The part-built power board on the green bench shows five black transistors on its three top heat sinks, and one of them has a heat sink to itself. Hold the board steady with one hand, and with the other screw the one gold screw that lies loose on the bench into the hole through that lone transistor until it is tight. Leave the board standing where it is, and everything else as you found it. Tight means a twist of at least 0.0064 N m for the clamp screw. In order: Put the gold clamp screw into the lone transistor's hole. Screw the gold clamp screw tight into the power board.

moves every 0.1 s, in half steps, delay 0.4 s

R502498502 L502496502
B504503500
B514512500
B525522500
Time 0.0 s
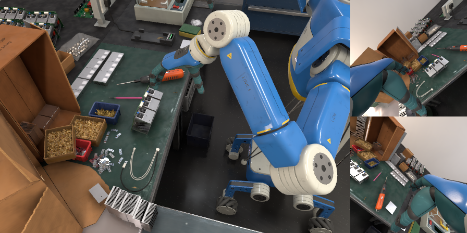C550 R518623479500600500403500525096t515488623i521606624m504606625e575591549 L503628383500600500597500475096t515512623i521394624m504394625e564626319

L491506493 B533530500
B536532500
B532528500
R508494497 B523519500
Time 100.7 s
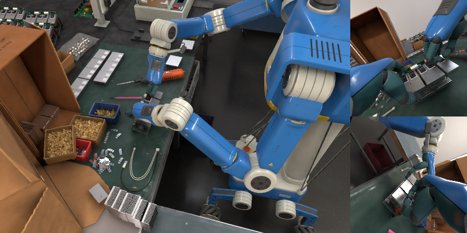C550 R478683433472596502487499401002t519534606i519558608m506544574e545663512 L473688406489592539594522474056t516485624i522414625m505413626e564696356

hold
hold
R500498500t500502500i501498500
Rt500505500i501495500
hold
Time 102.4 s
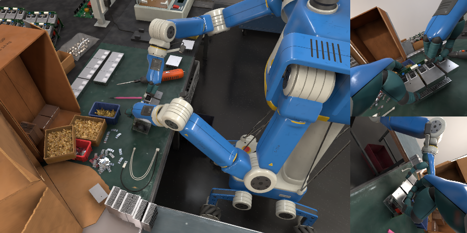C550 R478683433473596502489499401000t518538606i519554608m507543571e544662512 L473688406489592539594522474056t516485624i522414625m505413626e564696356

hold
hold
hold
hold
hold
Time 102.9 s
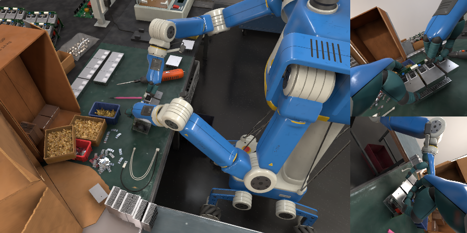C550 R478683433473596502489499401000t517539606i519554608m507543566e544662512 L473688406489592539594522474056t516485624i522414625m505413626e564696356

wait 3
Ri500498499m500500501
Rt500497500i501503500m500500502
Rt499496500i501505500m500500503
Rt497496500i503504500m500500503
Rt495499500i505501500m500500503
Rt493502500i506497500
Rt494503500m500500502
Rt498504500i501496500
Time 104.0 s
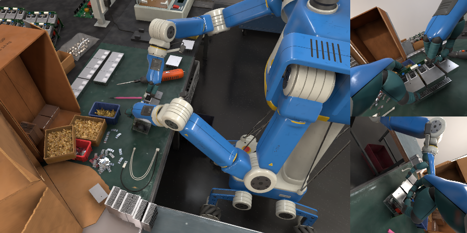C550 R478683433473596502489499401000t517537606i520557608m507543568e545662512 L473688406489592539594522474056t516485624i522414625m505413626e564696356

Rt503505499i498495499
Rt505506499i496494498m500500501
hold
Rt503502499
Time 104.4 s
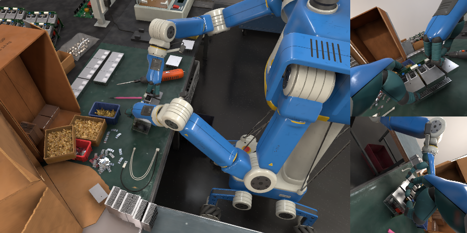C550 R478683433473596502489499401000t510537606i526556608m507543571e545662512 L473688406489592539594522474056t516485624i522414625m505413626e564696356

Rt503502499i498498499
Rt504502499
Rt504502499i497498499
Rt504502498m500500501
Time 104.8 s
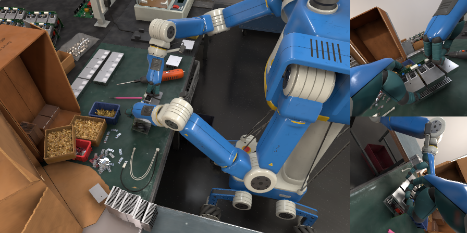C550 R478683433473596502489499401000t513541606i524552607m507543573e545662512 L473688406489592539594522474056t516485624i522414625m505413626e564696356

Rt505502498i498497498
Ri499497498
Rt504503498
Rt502499500i499500500
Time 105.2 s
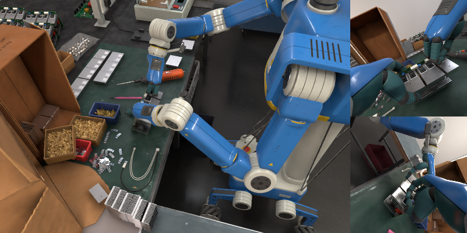C550 R478683433473596502489499401000t514541606i522553608m507543573e545662512 L473688406489592539594522474056t516485624i522414625m505413626e564696356

Rt501497500i499503500
Rt501496500i499505500
Rt499497500i501504500
Rt495498500i504502500
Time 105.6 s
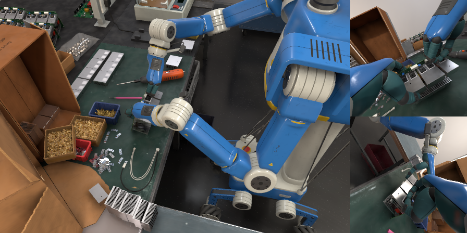C550 R478683433473596502489499401000t518539606i519554608m507543574e544662512 L473688406489592539594522474056t516485624i522414625m505413626e564696356

Rt492501500i507498500
Rt492503500i507497500
Rt496504500i504496500
Rt500505499i499495499
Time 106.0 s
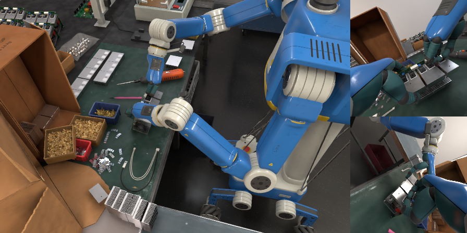C550 R478683433473596502489499401000t519535606i519558608m507543574e545662512 L473688406489592539594522474056t516485624i522414625m505413626e564696356

Rt504506499i496494499
Rt505505498i496494498
Rt504503500i498497499
Rt503502499i498498499
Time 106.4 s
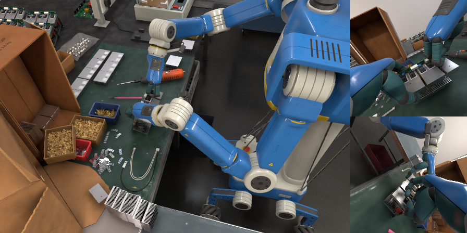C550 R478683433473596502489499401000t510538606i527555608m507543574e545662512 L473688406489592539594522474056t516485624i522414625m505413626e564696356

Rt504502499
Ri498498498
Rt505502498i498498498
Ri498498498
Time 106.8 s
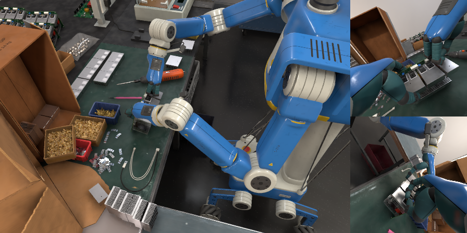C550 R478683433473596502489499401000t513541606i524552608m507543574e544662512 L473688406489592539594522474056t516485624i522414625m505413626e564696356

Rt505502498i498497498
hold
Rt504503498
Rt502498500i499502500
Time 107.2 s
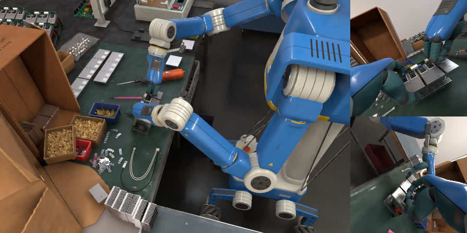C550 R478683433473596502489499401000t515540606i521553608m507543574e544662512 L473688406489592539594522474056t516485624i522414625m505413626e564696356

Rt502496500i499505500
Rt501495500i500505500
Rt497497500i503503500
Rt493500500i506499500
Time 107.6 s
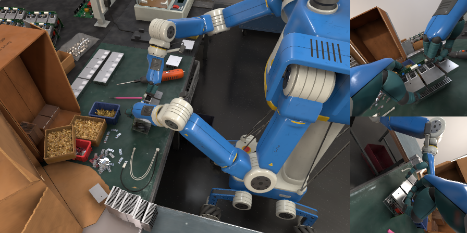C550 R478683433473596502489499401000t517539606i519554608m507543574e544662512 L473688406489592539594522474056t516485624i522414625m505413626e564696356

Rt491502500i507497500
Rt494503500i505496500
Rt498504499i501496499
Rt503506499i498495499
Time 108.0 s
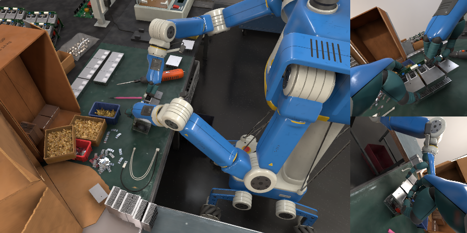C550 R478683433473596502489499401001t518535606i519559608m507543574e545662512 L473688406489592539594522474056t516485624i522414625m505413626e564696356

Rt505506499i496494499
hold
Rt503502499
Ri498498499
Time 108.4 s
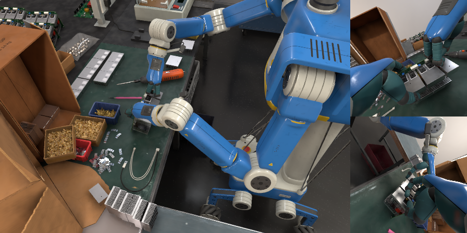C550 R478683433473596502489499401000t510539606i526554607m507543574e545662512 L473688406489592539594522474056t516485624i522414625m505413626e564696356

Rt504502498i498498498
Rt504502498i497498498
Rt504502498
Rt504503498i498497498
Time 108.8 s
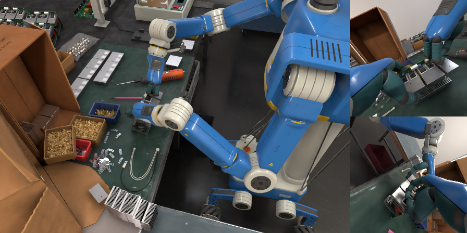C550 R478683433473596502489499401000t513541606i524552608m507543574e544662512 L473688406489592539594522474056t516485624i522414625m505413626e564696356

Rt504503498i499497498
hold
Rt502499500i500501500
Rt502496500i500504500
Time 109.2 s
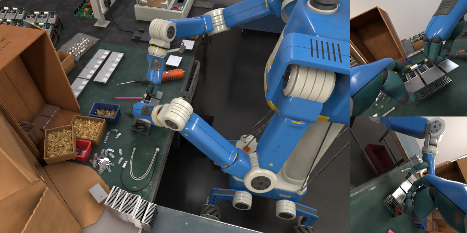C550 R478683433473596502489499401000t516539606i520553608m507543574e544662512 L473688406489592539594522474056t516485624i522414625m505413626e564696356

Ri499505500
Rt498497500i501504500
Rt494499500i504501500
Rt492501500i508498500
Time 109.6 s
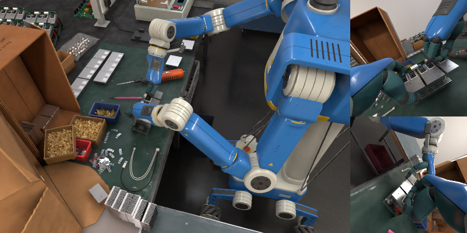C550 R478683433473596502489499401000t518539606i519554608m507543574e544662512 L473688406489592539594522474056t516485624i522414625m505413626e564696356

Rt493503500i507496500
Rt497504499i503496499
Rt501505499i498495499
Rt504506499i496494499
